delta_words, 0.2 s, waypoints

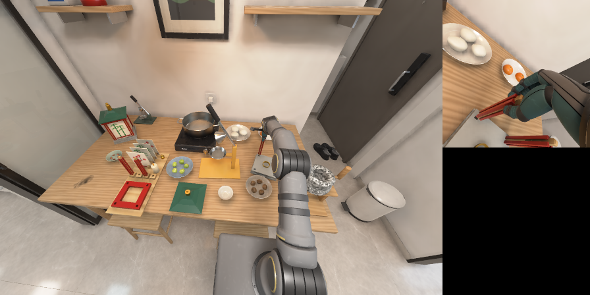R 257 601 660, 0 100 1, 39 -1 92, 13, tips 13 25 104, 20 50 105, 5 50 105. Base. Head 6 46. Camera 788, 0 72 70, 100 0 0

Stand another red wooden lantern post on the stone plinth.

R left 1 down 3 away 1 tipaway 0 close 13t502514496i499493497m499494497 B500500500
